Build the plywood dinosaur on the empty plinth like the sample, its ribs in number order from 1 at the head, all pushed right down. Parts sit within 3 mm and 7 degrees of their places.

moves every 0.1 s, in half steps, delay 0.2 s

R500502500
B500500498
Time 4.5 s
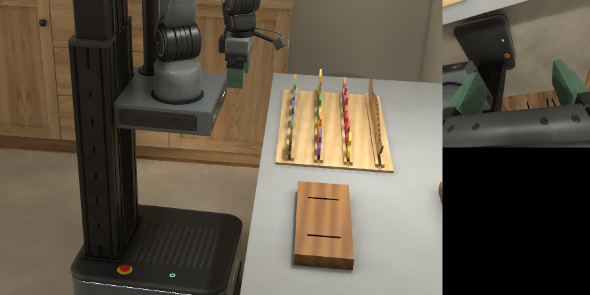C527 R515664658500600500484500401094e480594732

B500500493
B500500486
B500500479
B500500472
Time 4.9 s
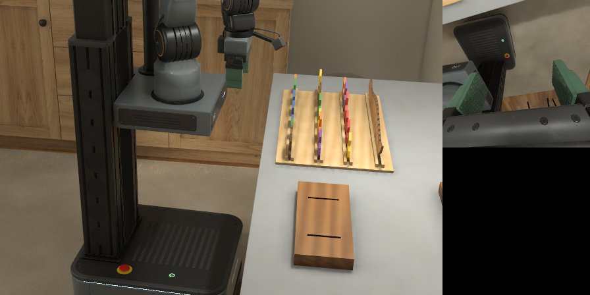C527 R514664657500600500483500401094e480594732

B500500466
R499502499 B500500460
B500500455
B500500449
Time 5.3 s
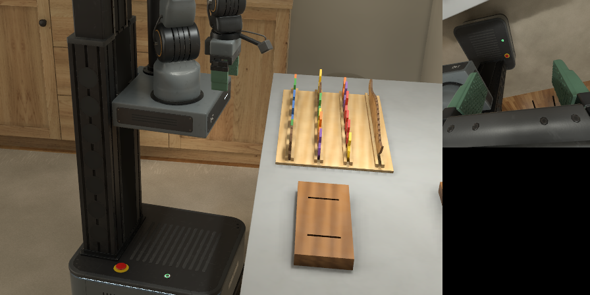C527 R505664653500600500474500403094e479594730

B500500444
B500500439
B500500435
B500500430
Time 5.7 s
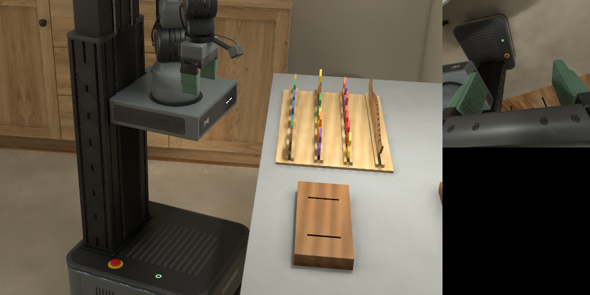C527 R487664646500600500457500410094e474594727

B500500426
B500500423
R497502501 B500500420
B500500418
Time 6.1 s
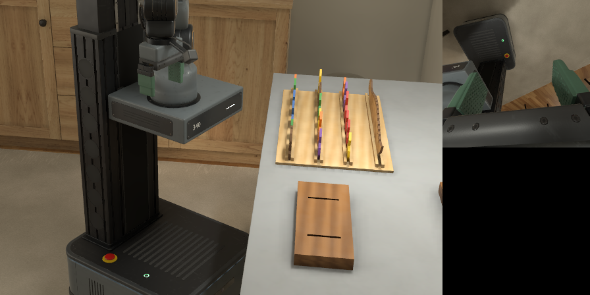C527 R464664642500600500438500421094e469594724

B500500417
B500500415
B500500414
B500500415
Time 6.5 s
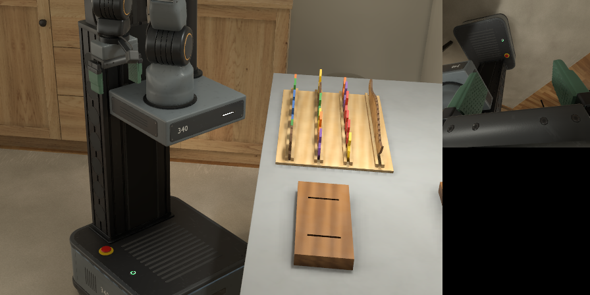C527 R437664645500600500421500439094e463594722

B500500415
B500500416
B500500418
B500500419
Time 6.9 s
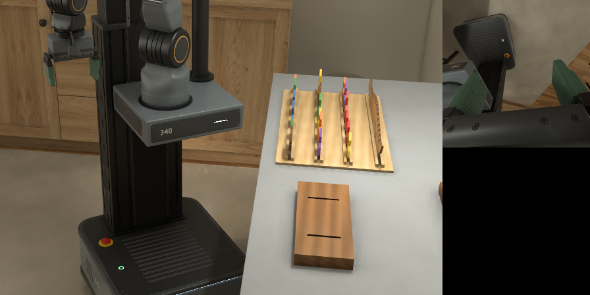C527 R414664652500600500409500458094e457594722

B500500422
B500500425
B500500429
B500500433
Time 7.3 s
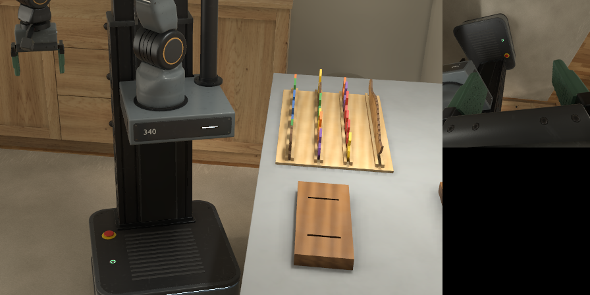C527 R392664665500600500402500481094e451594723

R502502499 B500500439
B500500444
B500500449
B500500454
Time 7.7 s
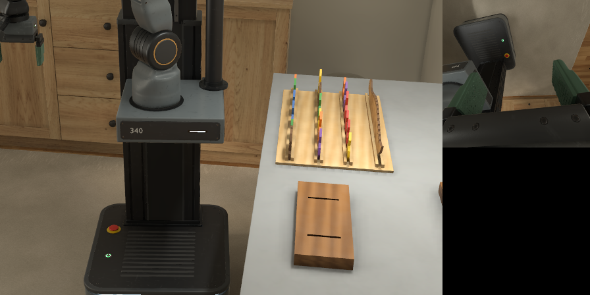C527 R376664682500600500400500503094e445594726

B500500460
B500500466
B500500473
B500500480
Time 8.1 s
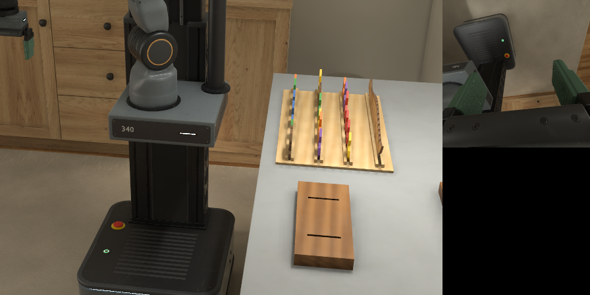C527 R369664691500600500401500514094e442594727

R500502497 B500500486
B500500493
B503500498
B513500500
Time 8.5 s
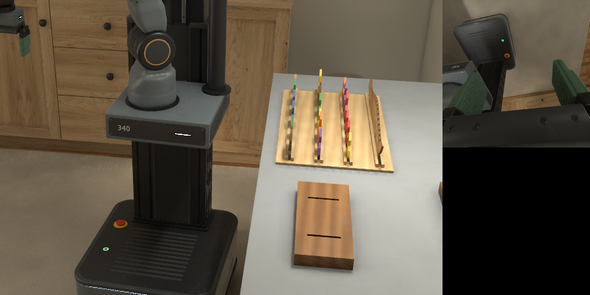C527 R365664696500600500402500520094e441594728

B527500500
B540500500
R500504497 B550500501
B557500501
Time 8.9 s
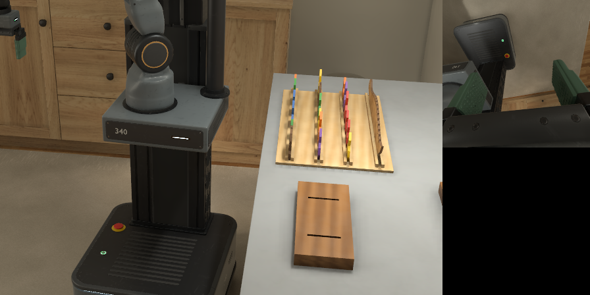C527 R363664686500600500402500520094e439594718

B561500500
B560500500
B555500500
B548500500
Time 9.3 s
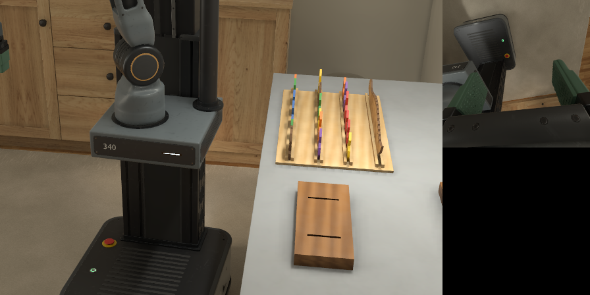C527 R359664664500600500402500520094e435594699

B538500500
B525500500
B512500500
B503500503
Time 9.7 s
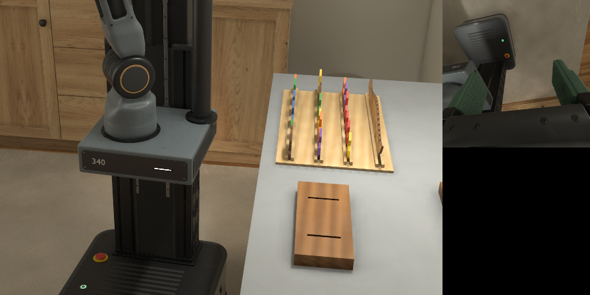C527 R355664645500600501402500520094e431594679

B500500508
B501500515
B503500523
B504500529
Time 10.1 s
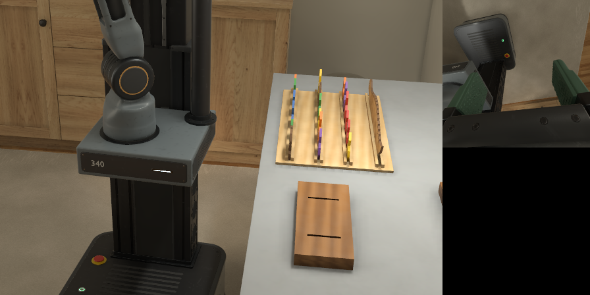C527 R355664643500600500402500518094e430594676

R502502499 B504500535
B505500540
B506500546
B507500551
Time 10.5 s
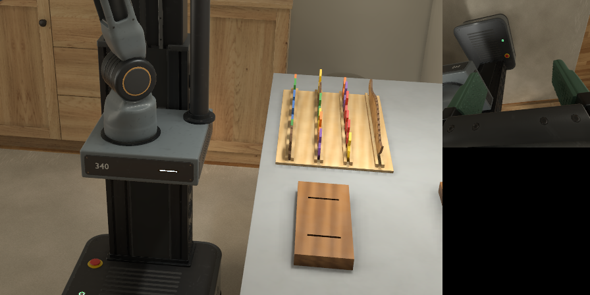C527 R361664633500600500400500509094e432594673

B507501556
B508501561
B509501565
B510501568
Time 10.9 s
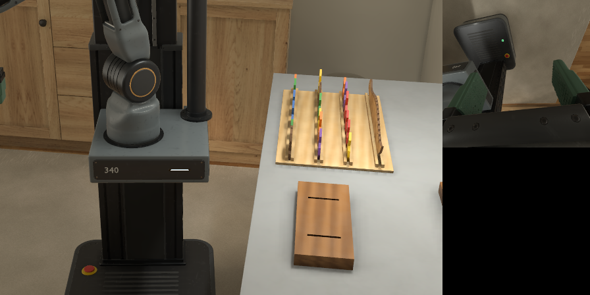C527 R372664616500600500400500493094e435594668

B510501572
R502502499 B510501576
B510501579
B511501581
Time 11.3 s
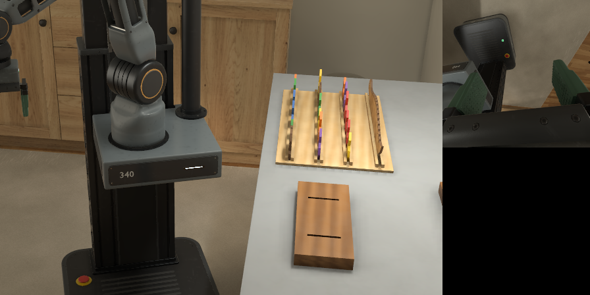C527 R390664598500600500404500472094e441594662

B511501583
B511501584
R500502500 B511501586
B511501585
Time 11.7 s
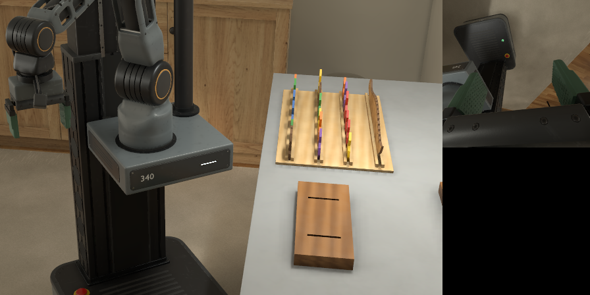C527 R419664580500600500415500447094e452594656

B511501584
B511501583
B511501583
B511501582
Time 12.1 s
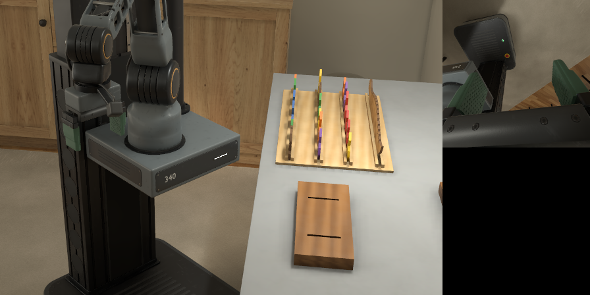C527 R446664573500600500429500429094e459594653

B511501578
B510501576
B509501572
B509501570
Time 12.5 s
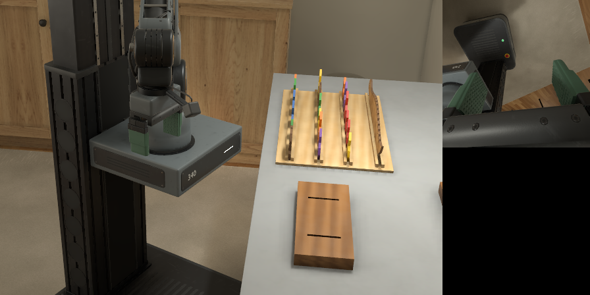C527 R479664571500600500451500413094e472594653

B509501565
B508501561
B507501556
B507501551
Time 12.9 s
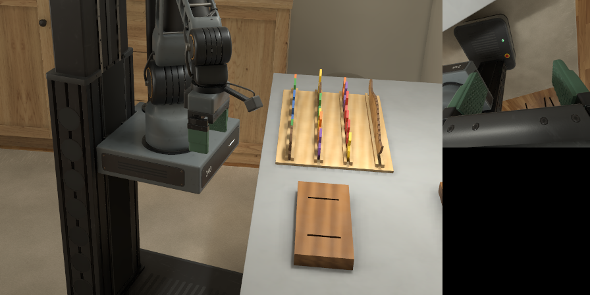C527 R501664576500600500468500405094e478594654

B506501546
B505501540
R497502500 B504501534
B504501528
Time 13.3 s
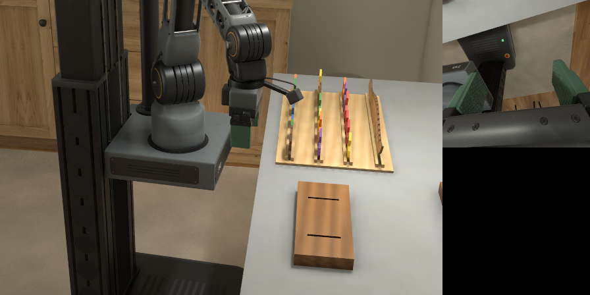C527 R519664583500600500484500401094e485594657

B503501522
B502501516
R499502498 B501501510
hold
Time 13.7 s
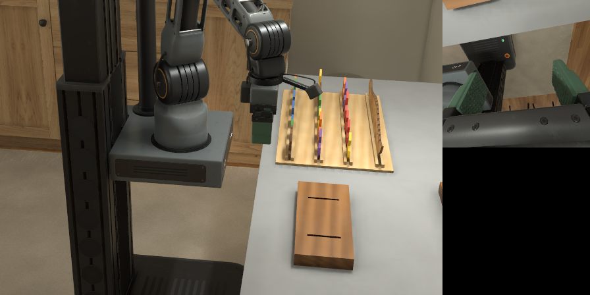C527 R526664586500600500490500400094e487594658

hold
R503508515500508500460 B500500500
R509514533500518500460
R515520551500528500460
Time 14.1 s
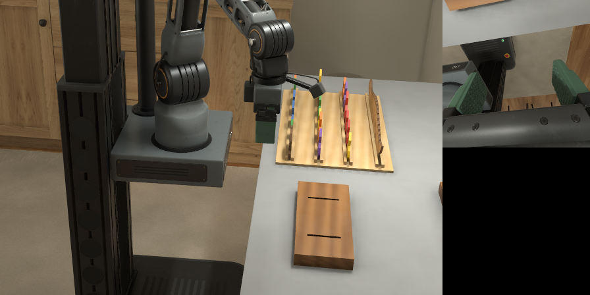C527 R527664587500600500490500400094e488594658

R518526561500536500500
R518528569500538500500
R518528569500538500460
R518528569502538499460
